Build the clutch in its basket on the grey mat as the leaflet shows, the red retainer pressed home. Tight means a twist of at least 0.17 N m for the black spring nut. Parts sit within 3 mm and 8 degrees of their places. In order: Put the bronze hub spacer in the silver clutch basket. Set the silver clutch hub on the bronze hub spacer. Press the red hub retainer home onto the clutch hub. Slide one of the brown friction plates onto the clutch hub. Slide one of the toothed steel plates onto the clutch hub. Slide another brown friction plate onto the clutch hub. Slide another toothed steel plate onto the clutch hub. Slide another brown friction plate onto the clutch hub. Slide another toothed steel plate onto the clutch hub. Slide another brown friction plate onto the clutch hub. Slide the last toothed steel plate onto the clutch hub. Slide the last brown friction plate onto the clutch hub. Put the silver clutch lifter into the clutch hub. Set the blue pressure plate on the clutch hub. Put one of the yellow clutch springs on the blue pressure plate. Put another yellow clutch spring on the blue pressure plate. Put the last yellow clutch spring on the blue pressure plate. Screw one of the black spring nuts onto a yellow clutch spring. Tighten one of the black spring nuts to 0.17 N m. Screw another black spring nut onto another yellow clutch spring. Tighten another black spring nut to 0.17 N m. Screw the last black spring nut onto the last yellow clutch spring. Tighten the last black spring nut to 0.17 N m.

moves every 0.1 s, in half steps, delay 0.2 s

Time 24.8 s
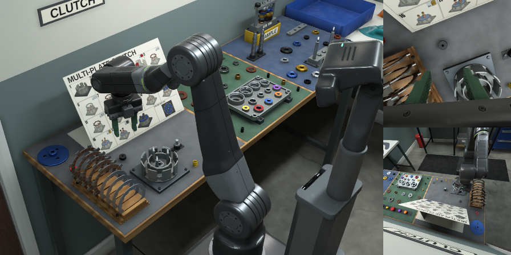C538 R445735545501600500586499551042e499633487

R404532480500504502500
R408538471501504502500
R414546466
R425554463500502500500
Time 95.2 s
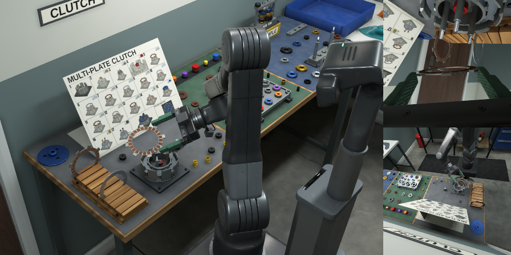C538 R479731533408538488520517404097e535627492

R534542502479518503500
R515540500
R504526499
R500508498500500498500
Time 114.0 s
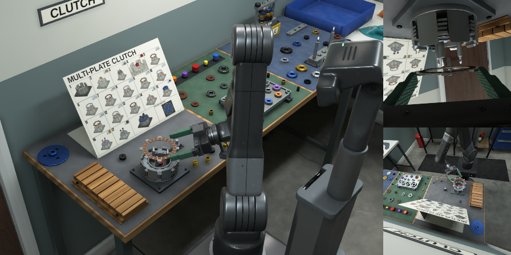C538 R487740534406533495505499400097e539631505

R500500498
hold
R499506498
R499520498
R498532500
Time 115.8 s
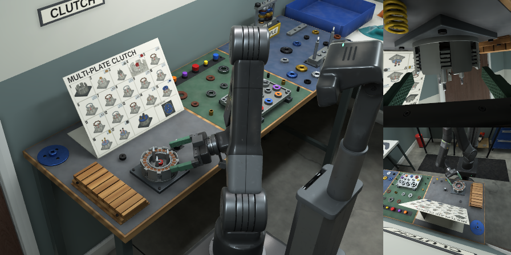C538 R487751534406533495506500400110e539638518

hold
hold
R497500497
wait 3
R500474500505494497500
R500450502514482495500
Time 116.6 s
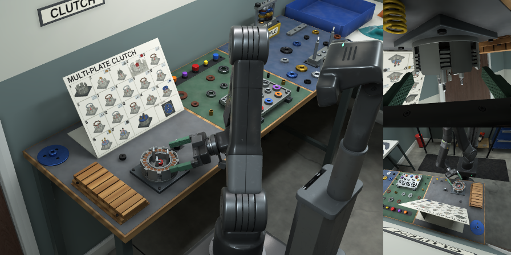C538 R487751533406533495506500400110e539639518

R500452508529460491500
R502468517541442485460
R502480523548432481460
R503488528552430482460
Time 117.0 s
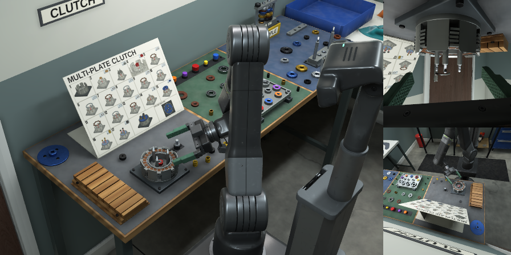C538 R487742536413543477534518408110e535632507

R503496530552430482460
R504502532550430482460
R507504537550430482460
R509506539552430482500
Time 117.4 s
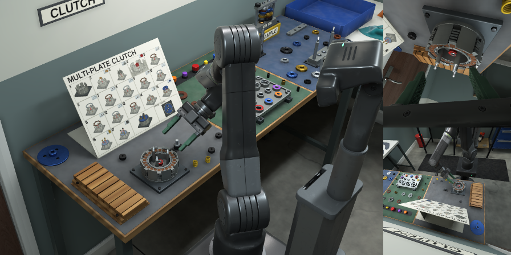C538 R488740543440567457578539451055e528632504

R506508541552430482500
R506510541550430482500
R508514543550430482500
R507518545552430482500
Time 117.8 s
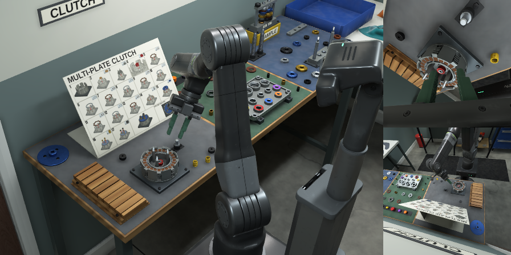C538 R490742552473589464593534515030e521632502

R505526545552432482500
R504532542547438485500
R503540528532458489500
R503546511516480496500
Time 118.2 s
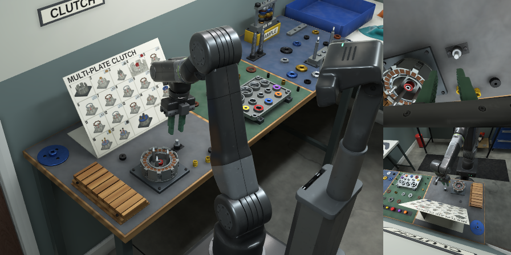C538 R491748563497600493573507568030e516631498

R503530503
R502508499
hold
hold
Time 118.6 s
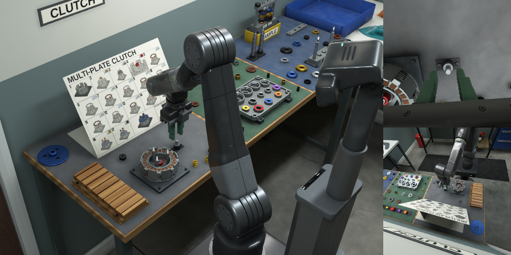C538 R491754565500600500567500574030e514633500

R502512499500500498500
R502524500
R502528500
R502522499
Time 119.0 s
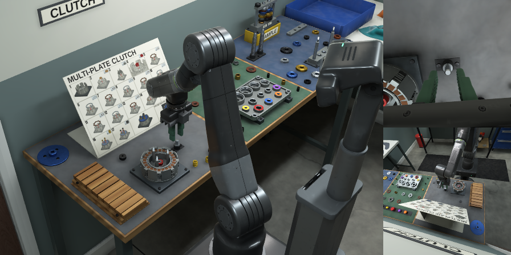C538 R491757565501600500567500575030e512634502

R501512496
hold
R500500498
R500500498500500500470
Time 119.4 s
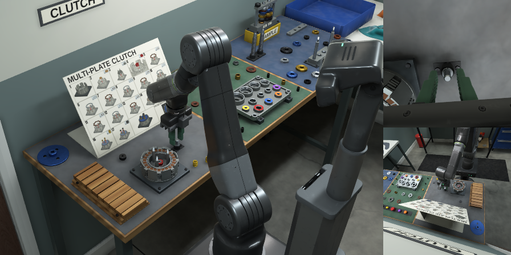C538 R491760565501600500567500574030e511635504

hold
hold
hold
hold
hold
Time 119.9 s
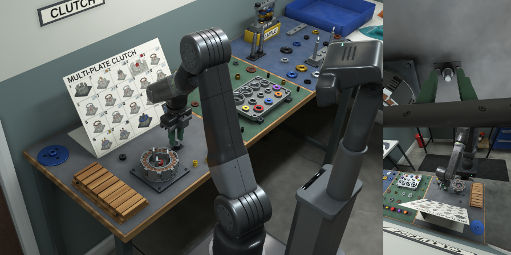C538 R491760565501600500567500574013e511635504

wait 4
R502498499
hold
hold
hold
R500472498
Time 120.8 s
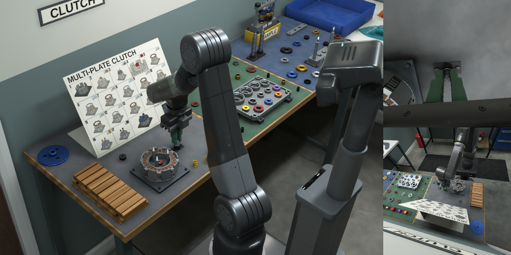C538 R492760565500600500567500574010e511635504

R500446494
R493434478
R484436459
R473444435
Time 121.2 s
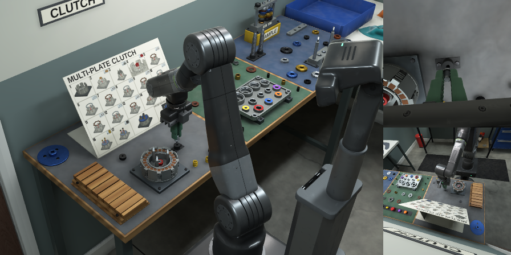C538 R491751563500600500567500574010e515631497

R466456415
R462470406
R464480406
R468494422
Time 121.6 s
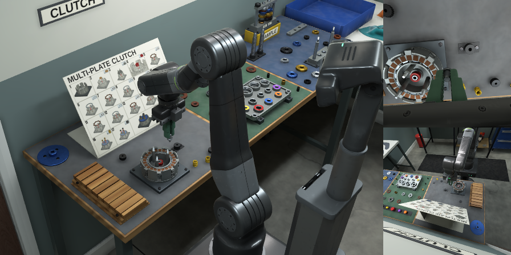C538 R484741546501600500567499574010e519626482

R477508443
R487522468
R497528489
R500520498
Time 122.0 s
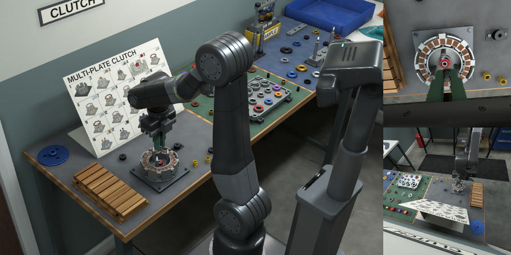C538 R478743533501600500567499574010e520625476

hold
hold
R500498500
hold
hold
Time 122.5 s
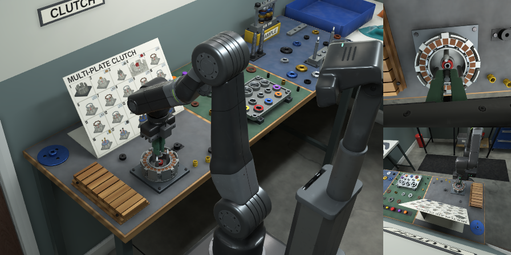C538 R478745533501600500567500574010e519625477

hold
R502500500
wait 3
R500510500
R500522500
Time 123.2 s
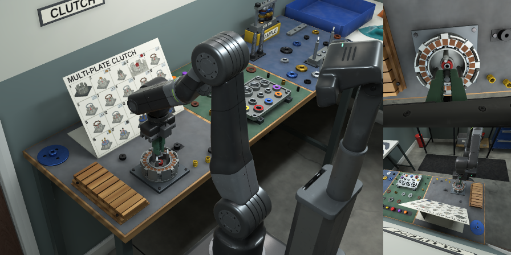C538 R478745533501600500567500574010e519625477

R500528500
R500528500501500502510
R502518499501500502508
R502506499500502500500
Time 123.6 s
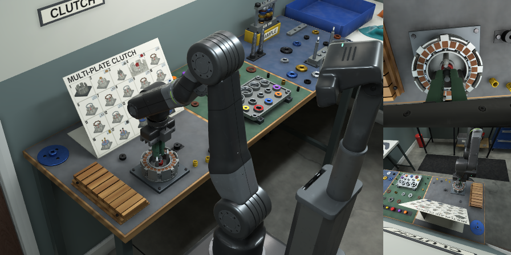C538 R478751533500600500567500574010e515626480

hold
hold
hold
hold
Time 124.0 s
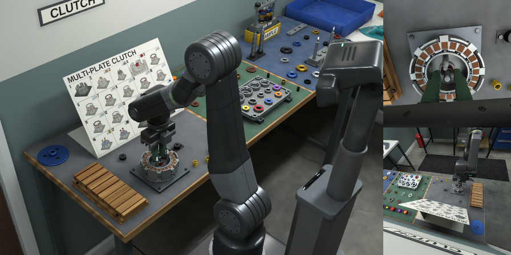C538 R478752533500600500567500574018e515627481

hold
R500474500
R498448500500498500528
R492438498
R481440501500500500500
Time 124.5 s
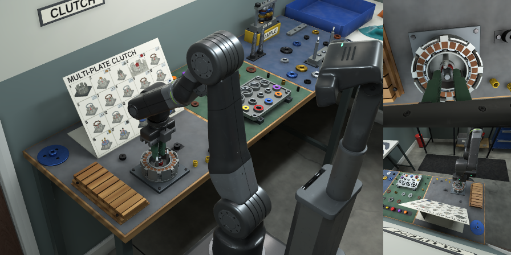C538 R478746533500600500567500574018e518625478

R452446509
R424452514
R409464516
R403472517
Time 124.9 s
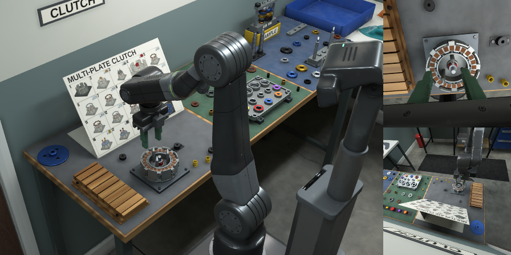C538 R468734535500600500567500574046e518625476

R399480516
R399486516
R399490518
R399492518
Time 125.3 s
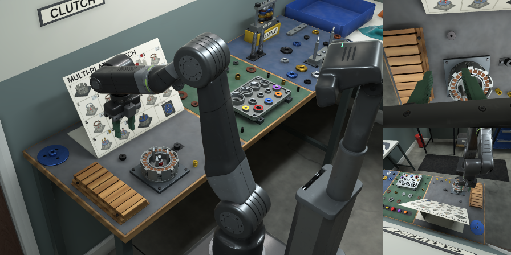C538 R445729539501600500567500574046e505630482

R399498518
R401502518
R401508518
R401514516
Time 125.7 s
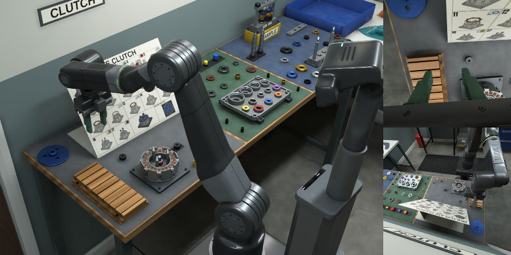C538 R422729543501600500567500574046e489638488

R403524517
R407532516
R412546515
R422560514501502502500
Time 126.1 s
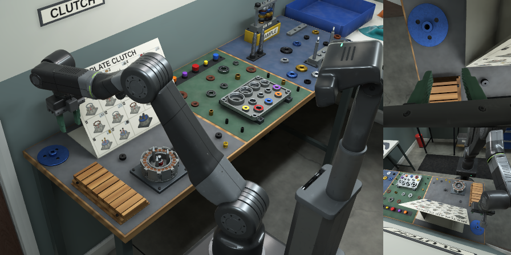C538 R400734547501600500567500574046e472652493

R441576512
R461582509
R481572503
R494554500
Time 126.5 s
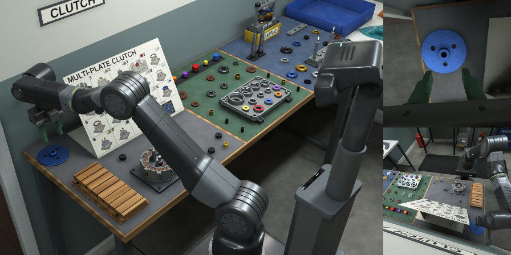C538 R386751550501600500568499574046e459668498

R502528500
hold
hold
R502498499
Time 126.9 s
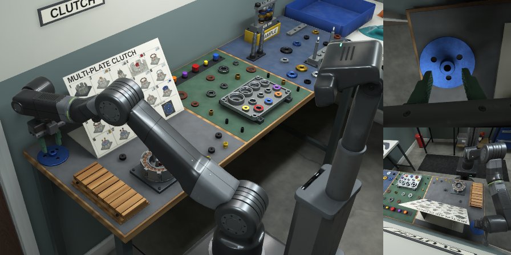C538 R385758550500600500568500574046e457671498

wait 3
R504496499
hold
hold
R502498500
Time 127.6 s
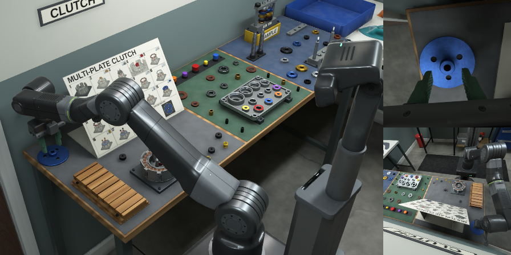C538 R385758550500600500568500574046e457671498

hold
R502506500
R502522500498498500500
R502530500
R502530500
R502520499
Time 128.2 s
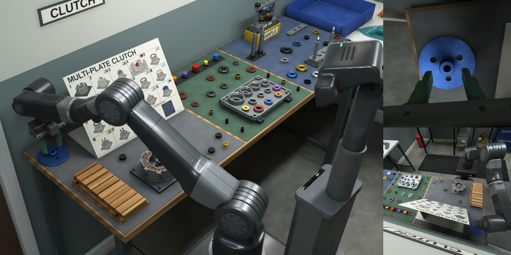C538 R385761550500600500567500574046e456673499

R502508499
hold
R502498500
R502500500500500500460
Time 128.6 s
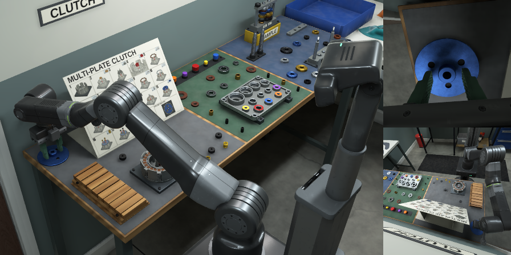C538 R385765550500600500567500574046e456674499

R502500500500500500460
R502498499502500500460
R502498499502500500462
hold
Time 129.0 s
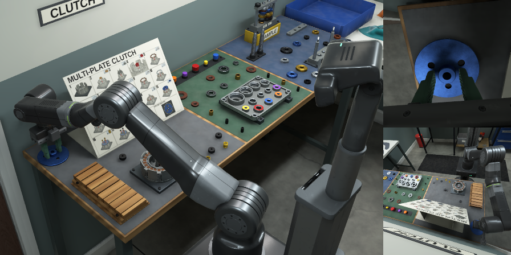C538 R385765550500600500567500574027e456674499

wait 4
R502498500500500500500
hold
hold
hold
R504470499
R509442496500502500500
R528422488500510502500
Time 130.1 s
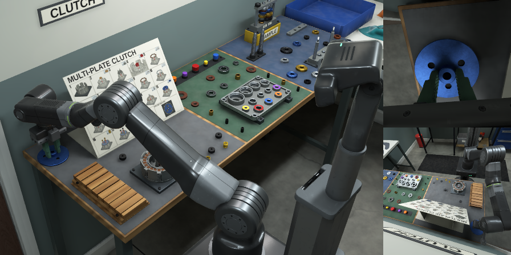C538 R385765550500600500567500574027e456673499

R549418479500518500500
R568426474500524500500
R580444469500532500500
R590458469500536500500
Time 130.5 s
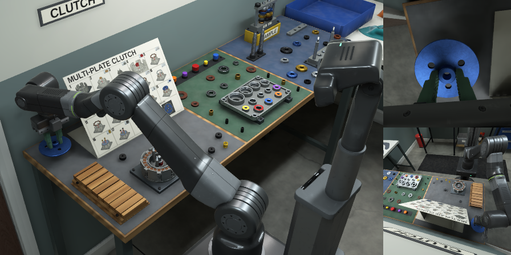C538 R392749547500600500574500567027e466658494

R597466469498536500500
R598472471498536500500
R599478475500536498500
R602482478500536498500
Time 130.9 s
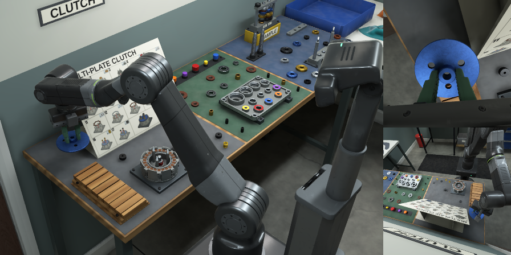C538 R412740540499600500589501545027e482642488

R602486478500536500500
R602488480500536500500
R603490483500536500500
R604492487498536500500
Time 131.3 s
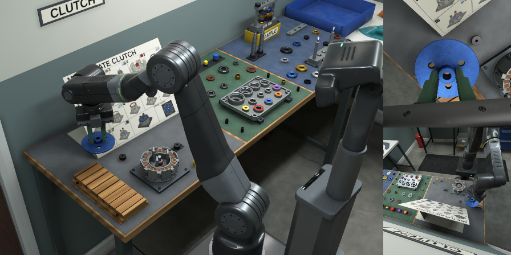C538 R435737535500600500598500518027e499632482

R604494489499536498500
R603496493500532498500
R602496495500526500500
R596498497500518500500
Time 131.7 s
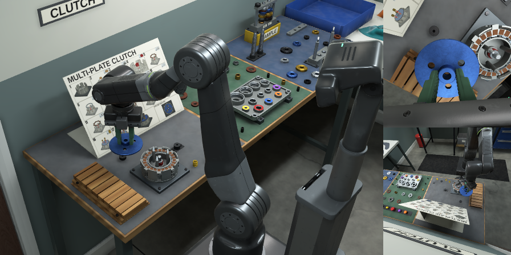C538 R457736532500600500600500491027e514626477

R582502500500510498500
R553510501500504498500
R524514502
R508508500
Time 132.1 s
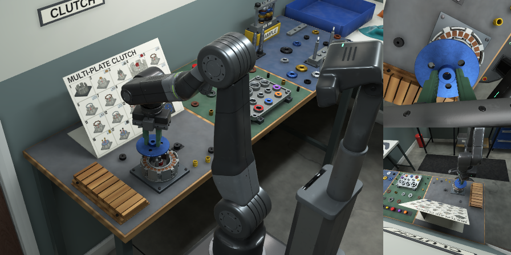C538 R477736532500600500598500479027e523624473

hold
hold
hold
hold
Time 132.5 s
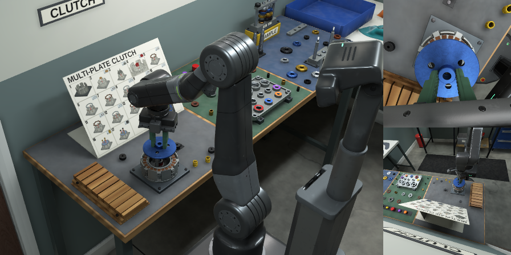C538 R479738532500600500598500479027e523624474

R498500500
hold
hold
R500498500
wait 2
R500508498
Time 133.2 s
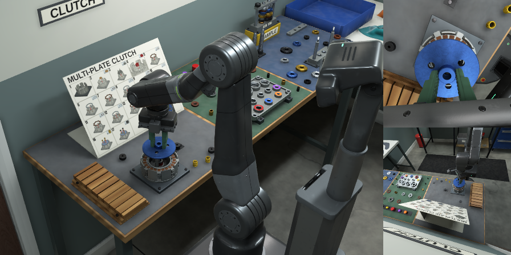C538 R478738532500600500598500479027e523624474

R500518498
R500526498
R502530499
R502530499
R500528500
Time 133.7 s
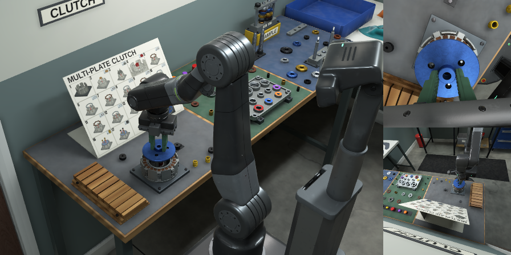C538 R478743532500600500598500479027e520625476

R500528500
R502524499
R502514499
hold
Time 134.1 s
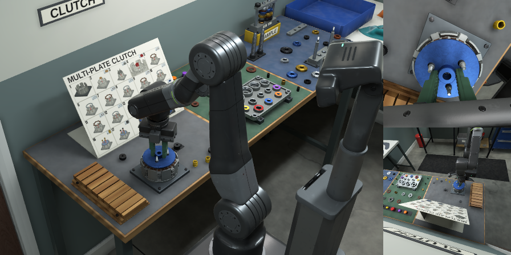C538 R478750532500600500598500479027e516626479

hold
R500498500500500500510
R500498500500500500508
hold
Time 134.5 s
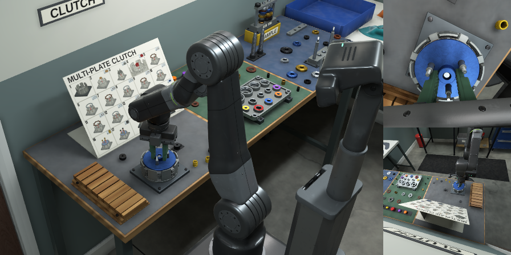C538 R478751532500600500598500479027e516626480

hold
hold
hold
hold
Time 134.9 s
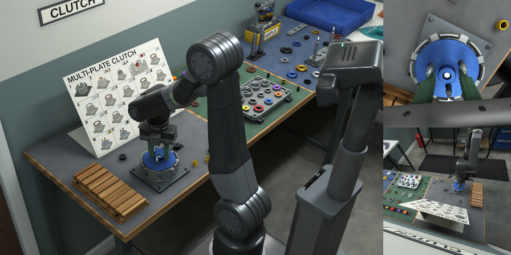C538 R478751532500600500598500479035e516626480

hold
R500474498
R502452499
R512454501
R523468508
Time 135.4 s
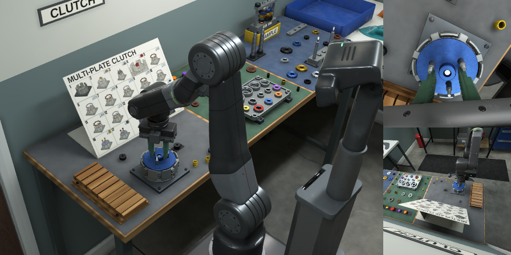C538 R478746532500600500598500479035e519625477

R551482519
R580496526
R593512532
R593528532
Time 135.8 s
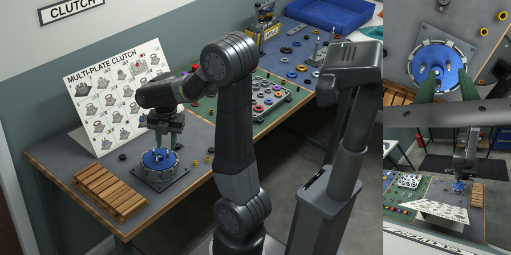C538 R489741536500600500598500479035e525624475

R580550526
R561566519
R534564511
R514552503
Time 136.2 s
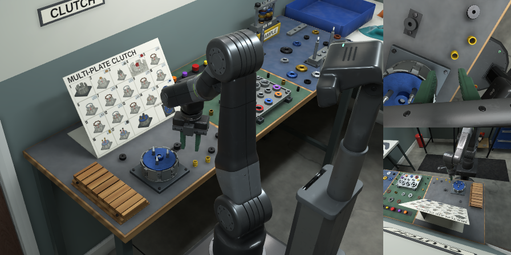C538 R507752542500600499598500479035e525625482

R504530499
hold
R500500498
hold
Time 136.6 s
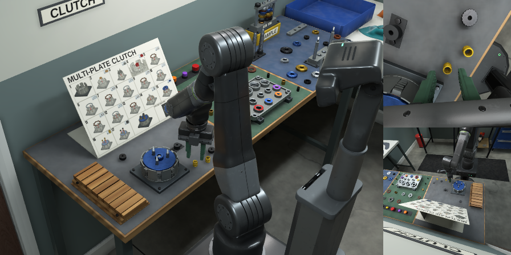C538 R508759543500600500598500479035e522627488

R500502498
R500514500
R500526500
R500530500
R500526498
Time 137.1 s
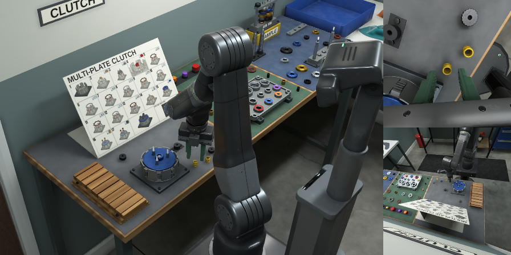C538 R508761543500600500598500479035e521628491

R500514498
hold
hold
R500500498500500500465
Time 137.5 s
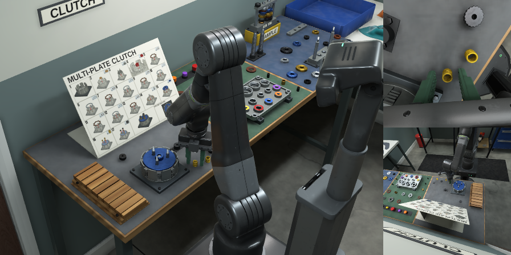C538 R508766543500600500598500479035e519629494

hold
R500500500
R500500500
hold
hold
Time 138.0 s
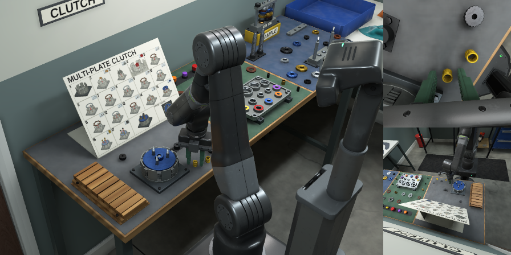C538 R508766543500600500598500479016e519629494

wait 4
R500500498
hold
hold
R501472496
R497442495
R482422489
R466416481
